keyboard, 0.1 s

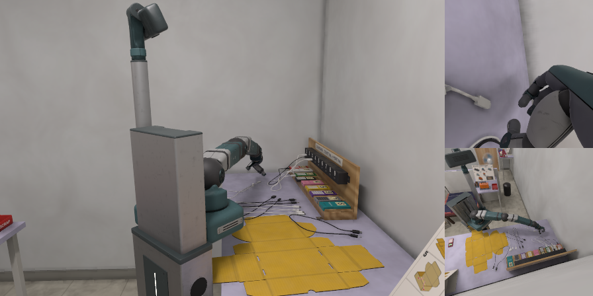R 229 532 1762, 53 83 17, -30 0 95, 13, tips 18 27 106, 17 67 108, 6 44 74. Base. Camera 580, -1 20 98, 100 3 0

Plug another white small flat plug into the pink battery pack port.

> a4 f7 s2 q1 l1
